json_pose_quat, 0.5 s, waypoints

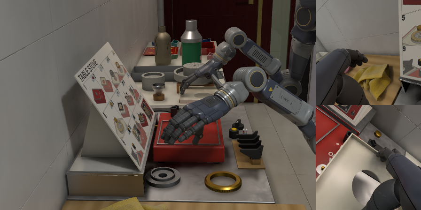R 451 -206 107, -2 7 -100, 100 3 -2, 96, tips 16 -25 116, 21 132 105, 3 132 108, -13 133 103, -33 115 95. L 526 314 164, 48 11 -87, -59 -69 -42, 96, tips 15 14 121, 21 -106 123, 4 -109 123, -13 -112 118, -27 -106 101. Base. Camera 492 1286 605, 9 -94 -34, -100 -8 -3
{"right": {"position": [0.451, -0.206, 0.107], "rotation": [0.032, -0.696, -0.717, -0.019], "gripper": 0.096, "thumb": [0.016, -0.025, 0.116], "index": [0.021, 0.132, 0.105], "middle": [0.003, 0.132, 0.108], "ring": [-0.013, 0.133, 0.103], "little": [-0.033, 0.115, 0.095]}, "left": {"position": [0.526, 0.314, 0.164], "rotation": [0.148, -0.895, 0.365, -0.208], "gripper": 0.096, "thumb": [0.015, 0.014, 0.121], "index": [0.021, -0.106, 0.123], "middle": [0.004, -0.109, 0.123], "ring": [-0.013, -0.112, 0.118], "little": [-0.027, -0.106, 0.101]}, "base": [0.000, 0.000, 0.000]}

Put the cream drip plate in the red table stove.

{"right": {"position": [0.473, -0.100, 0.132], "rotation": [0.035, -0.701, -0.712, -0.021], "thumb": [0.018, -0.038, 0.106], "index": [0.021, 0.134, 0.104], "middle": [0.001, 0.143, 0.101], "ring": [-0.013, 0.136, 0.101], "little": [-0.033, 0.115, 0.094]}, "left": {"position": [0.526, 0.314, 0.165], "thumb": [0.015, 0.018, 0.120], "index": [0.021, -0.112, 0.120], "middle": [0.004, -0.112, 0.123], "ring": [-0.013, -0.113, 0.119], "little": [-0.028, -0.110, 0.099]}}
